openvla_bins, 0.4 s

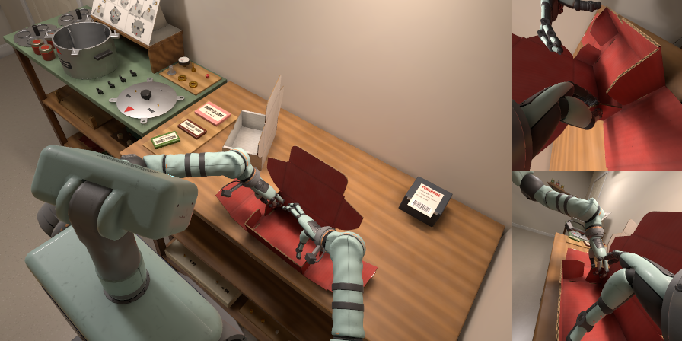R 95 175 1047, -53 42 74, -22 -91 35, 81, tips 12 -31 89, 17 110 90, 3 110 91. L 35 104 1186, 6 50 87, -93 -29 23, 6, tips 14 -45 98, 17 -53 103, 3 -73 105. Base. Camera 1005, 4 -67 -75

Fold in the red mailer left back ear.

143 138 116 125 107 215 255 128 128 128 128 128 128 128 128 128 128 128 128 128 128 128 0 128 128 128 128 128 128 128 128 128 128 128 128
